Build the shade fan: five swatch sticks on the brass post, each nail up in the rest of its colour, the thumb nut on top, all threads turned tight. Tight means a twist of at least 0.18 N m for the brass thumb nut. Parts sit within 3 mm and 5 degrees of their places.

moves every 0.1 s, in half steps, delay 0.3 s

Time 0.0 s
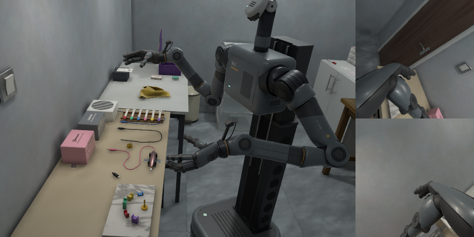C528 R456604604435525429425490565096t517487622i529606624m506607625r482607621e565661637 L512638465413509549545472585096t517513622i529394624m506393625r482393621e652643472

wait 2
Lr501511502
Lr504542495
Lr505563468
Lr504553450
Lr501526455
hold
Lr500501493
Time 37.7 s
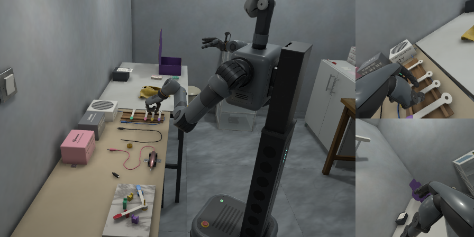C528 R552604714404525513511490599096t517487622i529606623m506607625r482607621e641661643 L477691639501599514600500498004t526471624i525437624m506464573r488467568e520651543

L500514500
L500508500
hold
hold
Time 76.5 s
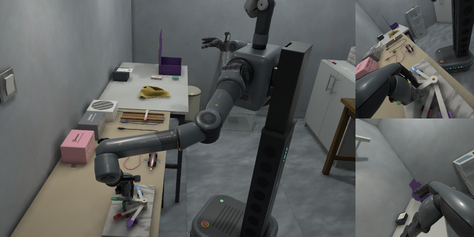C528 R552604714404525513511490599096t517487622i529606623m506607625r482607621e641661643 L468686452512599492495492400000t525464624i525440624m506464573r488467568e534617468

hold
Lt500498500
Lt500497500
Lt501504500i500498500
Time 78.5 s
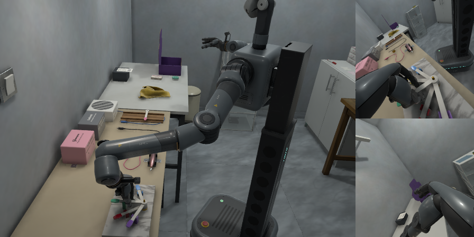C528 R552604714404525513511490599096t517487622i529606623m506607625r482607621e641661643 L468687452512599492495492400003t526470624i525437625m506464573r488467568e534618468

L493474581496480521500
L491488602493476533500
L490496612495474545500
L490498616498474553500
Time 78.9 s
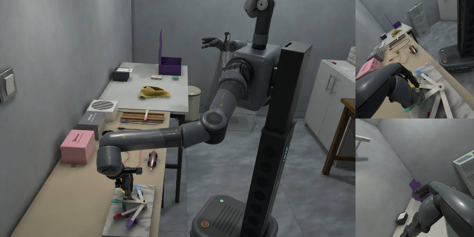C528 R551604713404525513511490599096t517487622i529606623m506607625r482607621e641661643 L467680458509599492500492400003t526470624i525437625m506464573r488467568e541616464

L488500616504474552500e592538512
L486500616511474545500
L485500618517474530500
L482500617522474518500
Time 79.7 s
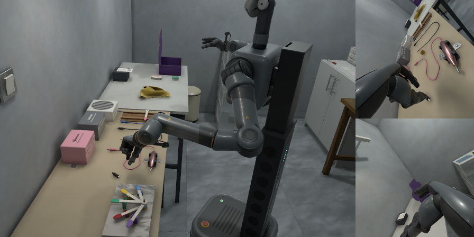C528 R552604714404525513511490599096t517487622i529606623m506607625r482607621e641661643 L460678505462592490541507409003t526470624i525437625m506464573r488467568e572630467

L476500615512472462500e409544550
L478504613507472467500
L482516592502474478500
L487530568501478488500
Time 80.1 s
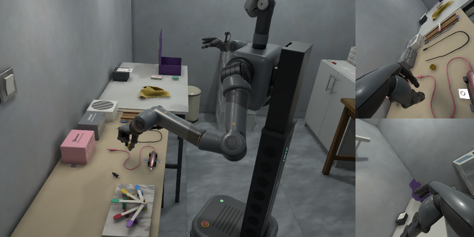C528 R552604714404525513511490599096t517487622i529606623m506607625r482607621e641661642 L456678527478598498558512420003t526470624i525437625m506464573r488467568e558640474

L494536539500486496500
R500498498 L498532518500492500500
L501520506
L502510500
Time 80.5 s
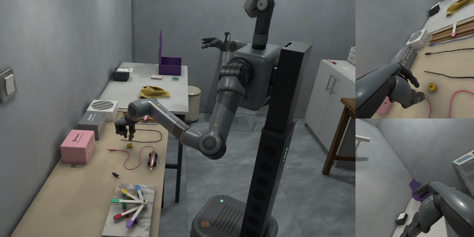C528 R552604714404525513511490599096t517487622i529606623m506607625r482607621e641661643 L452682551500600500575500434003t526470624i525437625m506464573r488467568e544647486

hold
hold
L500500500
hold
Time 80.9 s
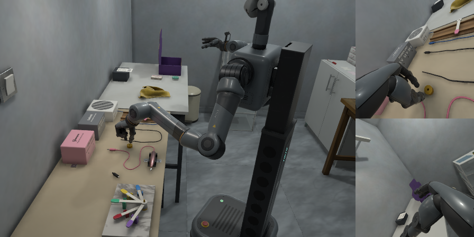C528 R552604714404525513511490599096t517487622i529606623m506607625r482607621e641661643 L452687553500600500578500437003t526470624i525437625m506464573r488467568e544649488

R502500500 L500500502t491502499i500497499m500500513r500495500
L503504512t491507499i501491499m500473548
L508510521t493513500i501486500m500460549r500495501
L511518525t498512500i501487500m500461533r500497499
L509524523500500498500m500476509
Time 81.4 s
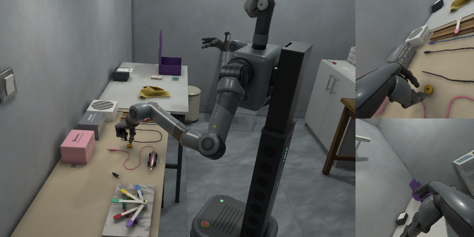C528 R552604714404525513511490599096t517487622i529606623m506607625r482607621e641661643 L452687553500600500578500437003t525470624i525437625m506464573r488467568e544650488

L506528515i500497500
L503530508
R498500500 L502526502
L502520500
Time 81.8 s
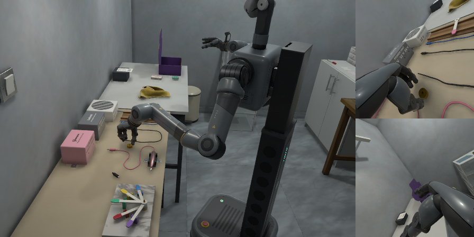C528 R552604714404525513511490599096t517487622i529606623m506607625r482607621e641661643 L454691558500600500578500437043t517483624i526423624m506425624r487460567e544651491

L502512500
L500504500
hold
hold
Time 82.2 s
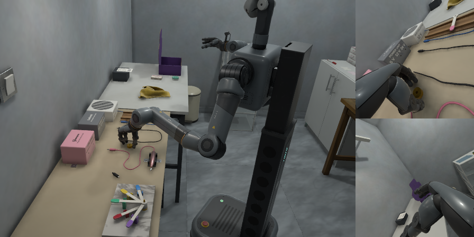C528 R552604714404525513511490599096t517487622i529606623m506607625r482607621e641661643 L454696559501600500578499437046t517484624i526422625m506422624r487460567e545653492

L500500500t500496500i500502500m500502500
Lt500493500i500505500m500505500
hold
Lt500495500i500505500m500505500
Lt500496500i500505500m500505500
Lt500497500i500505500
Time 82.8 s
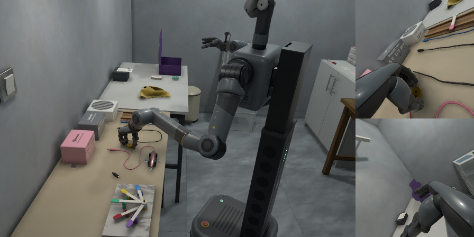C528 R552604714404525513511490599096t517487622i529606623m506607625r482607621e641661643 L454697559501600500578499437041t517481624i526424625m506424624r487460567e545653492

Lt500496500i500505500m500505500
Lt500496500i500505500m500504500
Lt500496500i500505500m500505500
Lt500501500i500505500m500505500
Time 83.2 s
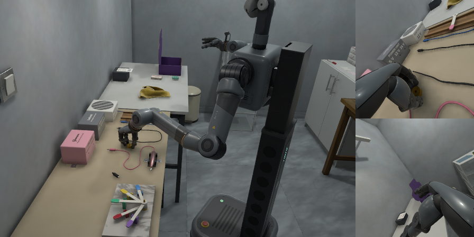C528 R552604714404525513511490599096t517487622i529606623m506607625r482607621e641661643 L454697559501600500578499437029t517476624i526430625m506430624r487460567e545653492

Lt500498500i500501500m500501500
Lt501490498i500503499m500502499r500500498
Lt501482495i500505498m500504498r500500497
Lt502480494i499508497m500507497
L500498500i499510497m500509496r500500497
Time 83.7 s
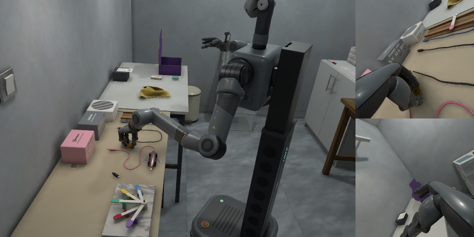C528 R552604714404525513511490599096t517487622i529606623m506607625r482607621e641661643 L454697559501600500578499437023t517475624i525435625m506435625r487460567e545653492

L500488500i499511497m500510496r500500497
L500472500r500500497
L500452498500496500500t501483495m500509497r500500497
L503436492500488502500
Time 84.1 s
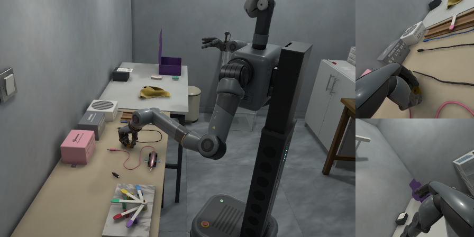C528 R552604714404525513511490599096t517487622i529606623m506607625r482607621e641661643 L454697559501600500578499437020t517471623i525434624m506434625r487460564e545653492

L509426469502472504500r500499497
L516430444503456508500
L523452419503444514500
L528478404504440518500r500499498
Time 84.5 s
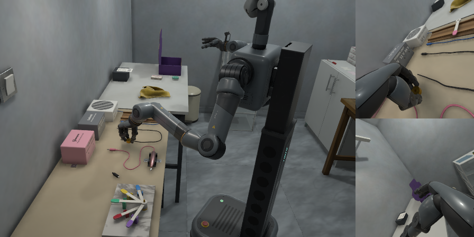C528 R552604714404525513511490599096t517487622i529606623m506607625r482607621e641661643 L454687558500600500580500440020t517471623i525435624m506435624r487460560e545652491

L531494398506440521500
L531500396507440525500
L531504396505440524500
L531504398504440520500
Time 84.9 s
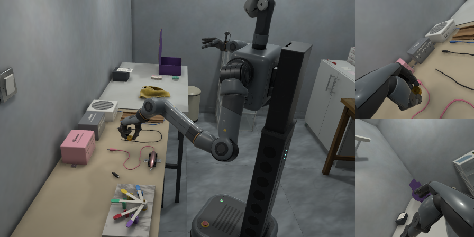C528 R552604714404525513511490599096t517487622i529606623m506607625r482607621e641661643 L459677542490600501596510474020t517471623i525435624m506435624r487459558e560654489

R502500500 L529504400503442514500e566494529
L527504400505442510500e540482494
L525504399506440503500e519490492
L525502397510440497500e501496490
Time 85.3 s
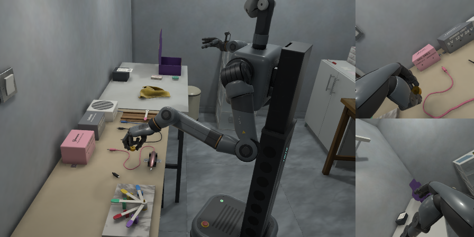C528 R552604714404525513511490599096t517487622i529606623m506607625r482607621e641661643 L465677520474596498595526518020t517471623i525435624m506435624r487458556e584656497

L525500399511442489500e485502494
R498500502 L525500399512442485500e470512503
R498500500 L523500397514440482500e455520511
L521500397516440480500e440526519
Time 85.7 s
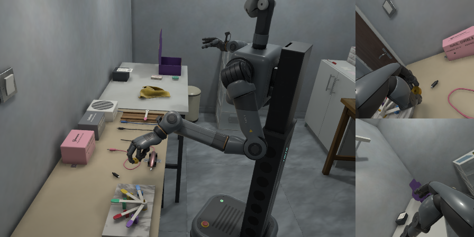C528 R552604713404525513511490599096t517487622i529606623m506607625r482607621e641661643 L470677498473596491577527558020t517471623i525435624m506435624r487458556e589653496

L521500397516440480500e431524517
L523502399514442482500
L523500411511448487500
L518500428507458491500
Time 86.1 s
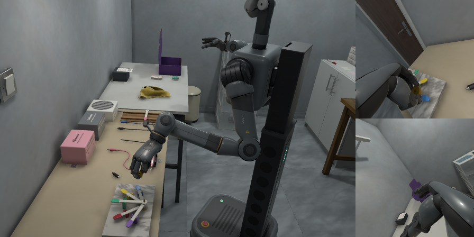C528 R552604714404525513511490599096t517487622i529606623m506607625r482607621e641661643 L476677476488599493546511588020t517471623i525435624m506435624r487458556e581657498

L513500448501470494500
L507500467500482496500
L504500481500490498500
L501500492500496500500
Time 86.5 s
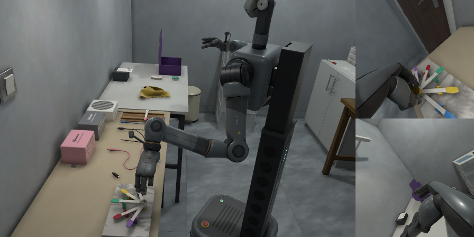C528 R552604713404525513511490599096t517487622i529606623m506607625r482607621e641661643 L481677457499600500510500600020t517471623i525435624m506435624r487458556e569659498

hold
hold
hold
L500512502
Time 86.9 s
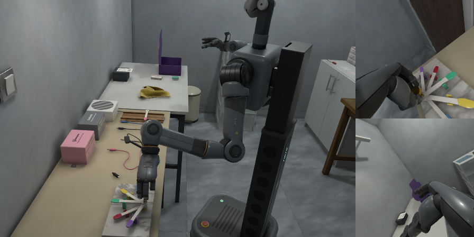C528 R552604714404525513511490599096t517487622i529606623m506607625r482607621e641661643 L482677452500600500500500600020t517471623i525435624m506435624r487458556e566659498

L498524502
L500522502
L500514502
L502512498
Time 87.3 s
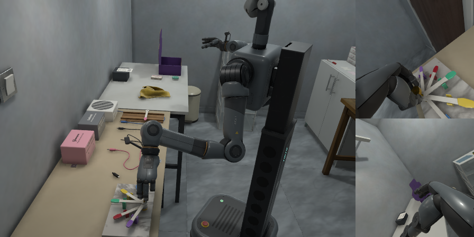C528 R552604714404525513511490599096t517487622i529606623m506607625r482607621e641661643 L482678452500600500500500600020t517471623i525435624m506435624r487458556e566659498

L502510498
L502508498500498500500
L502508500
L500508500
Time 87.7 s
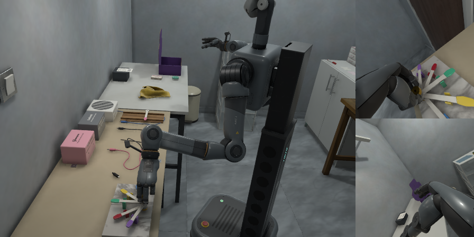C528 R552604714404525513511490599096t517487622i529606623m506607625r482607621e641661643 L482682452500600500501500600020t517471623i525435624m506435624r487458556e567659499

L500506500
hold
hold
hold
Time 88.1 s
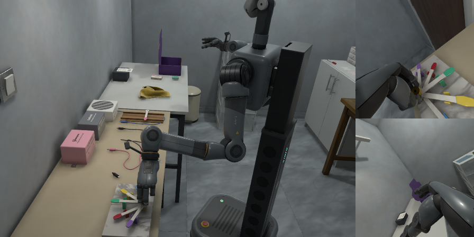C528 R552604714404525513511490599096t517487622i529606623m506607625r482607621e641661643 L482683452500600500500500600020t517472623i525435624m506435624r487458556e567659499

L500504500500524500500e527492487
L500504500500550500500
L500504500502578500500
L500504500502598500500t503482495i499509498r500499500e590458456
L498504500500610500500
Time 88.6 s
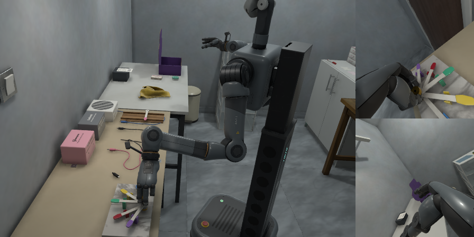C528 R552604714404525513511490599096t517487622i529606623m506607625r482607621e641661643 L482683452500600499506501600020t517471623i525436624m506435624r487458556e569659498

R500500498 L498504500500612500500
L498504502500612502500
L498504502502612502500
L498504502502608500500
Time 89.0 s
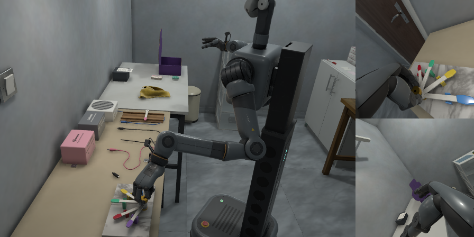C528 R552604714404525513511490599096t517487622i529606623m506607625r482607621e641661643 L483683452501600500558500581020t517472623i525436625m506436624r486458556e586650489

R498500500 L498506502502606500500e476418430
L498506500502606500500e449462455
L498504502502610500500t500482494e427496474
L498504504502612500500
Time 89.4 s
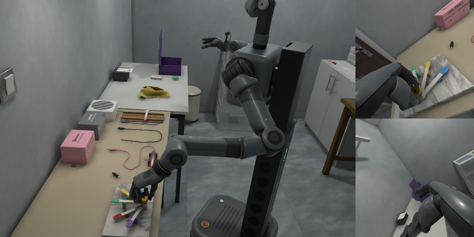C528 R552604713404525513511490599096t517487622i529606623m506607625r482607621e641661642 L483683452501600499600499503019t518472624i525436625m506436624r486457556e593631473

L498506504502612500500
L498504502502612500500
L498504502502612500500e392470486
R496500500 L498504504500612500500
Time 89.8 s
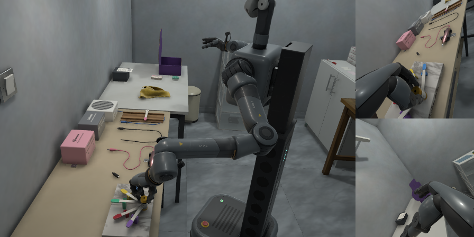C528 R552604714404525513511490599096t517487622i529606623m506607625r482607621e641661643 L483683452500600499572499431019t518472623i525437625m506437624r486457556e580626465

L498504504500612498500e401468501
L498504504500612498500e407446498
L498504502500610498500e417430499
L498504502500588500500i500507498m500504499e438440501
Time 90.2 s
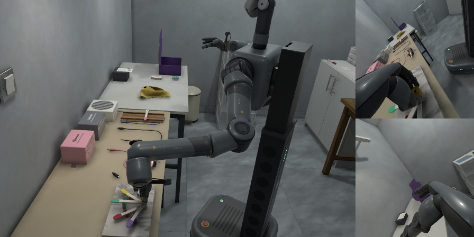C528 R552604714404525513511490599096t517487622i529606623m506607625r482607621e641661642 L483683452499600500509500400019t518473623i525437625m506437623r486457556e558620462

L498504502502560500500
L500504502502532500500e486484503
hold
hold
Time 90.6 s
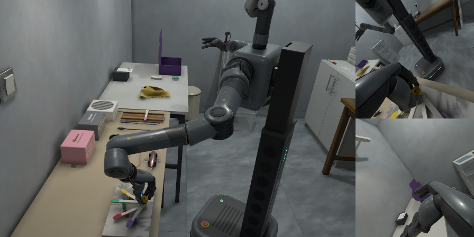C528 R552604714404525513511490599096t517487622i529606623m506607625r482607621e641661643 L483683452500600499431499428019t518473623i525437625m506438623r486457556e542608462

hold
L500502500t500485496i500506498
R498500500 L500498498500496500500t500494499i500502499m500502499
L500498498500488500500t500501500i500499500m500499500
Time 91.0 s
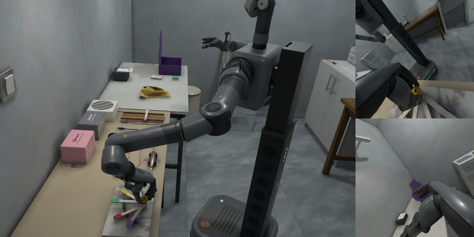C528 R552604714404525513511490599096t517487622i529606623m506607625r482607621e641661642 L483683452500600500421500438019t518473623i525437625m506437624r486457556e540606462

L500496500500478500500
L500496500500462500500t500502500i500499500m500499500
L500498500500444500500t500502500i500498500m500499500
L500500500500418500500t500505500i501494500m500495500r500500501e543498485
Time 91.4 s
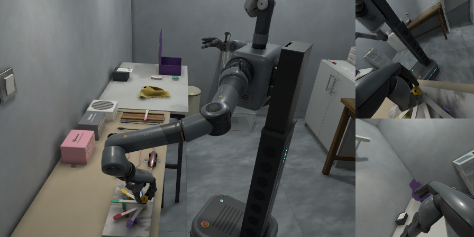C528 R552604714404525513511490599096t517487622i529606623m506607625r482607621e641661642 L483683452500600500425500433022t518474623i525435625m506436624r486457556e540606462

L500500502500394500500i501493500m500492500r500501505
L500500502500384500500t500503500m500494500
L502498502500382502500i500498500r500501505e611510486
L502498502500380502500r500501505e629546504
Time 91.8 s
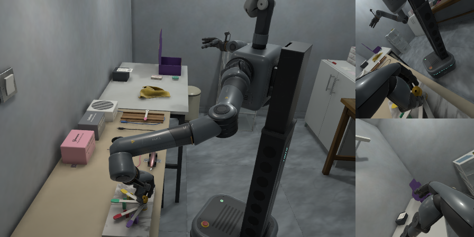C528 R552604714404525513511490599096t517487622i529606623m506607625r482607621e641661643 L483683452500600500457500410027t517476623i525432625m506434624r486457557e546606460

L500498500500382502500r500501505e630588530
L498500500500382502500e617612558
R500500502 L496500502500380502500e599588562
L496498504498384502500e578554554
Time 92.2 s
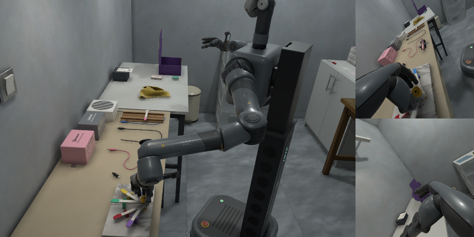C528 R552604713404525513511490599096t517487622i529606623m506607625r482607621e641661643 L483683452501600500552499414035t517479623i526427625m506428624r487459564e569610458

L496498504498390502500
L496498504498392502500e531566563
L496500504498390502500
L496500502498386502500
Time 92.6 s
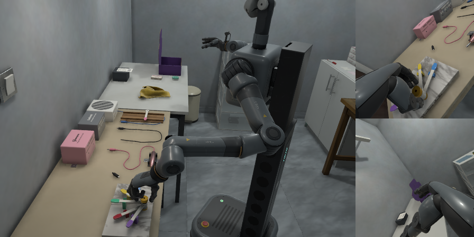C528 R552604714404525513511490599096t517487622i529606623m506607625r482607621e641661643 L483683452501600500599499484035t517479623i526427625m506428624r487459566e590628469

L496502502498382500500
L496502502498382500500
L498504502498382498500
R498500498 L500504502498400498500e410542542
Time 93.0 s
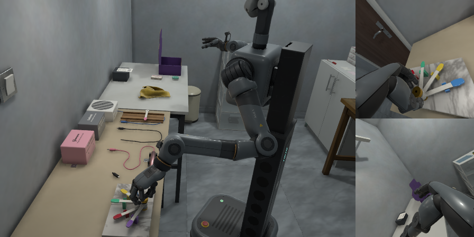C528 R552604714404525513511490599096t517487622i529606623m506607625r482607621e641661643 L483683452500600501578499562035t517479623i526427625m506428624r487459566e591644484

L500500502498428498500
L500498502498460498500t499500500
hold
L500498502500498498500
